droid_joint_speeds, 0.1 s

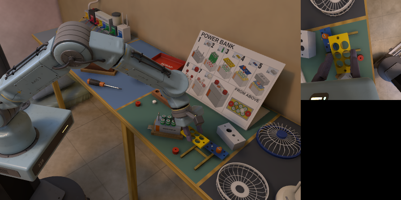R joints -3 48 20 84 -71 53 -104, 711 93 102, 40 -29 -87, -59 -81 0, 45. Torso joints 501. Base. Camera 706 -486 725, -18 76 -63, 97 23 0

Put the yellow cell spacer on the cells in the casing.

[0.11, -0.29, 0.25, 0.43, 0.05, -0.28, -0.35, 0.42, 0.000, 0.000, 0.000, 0.00]
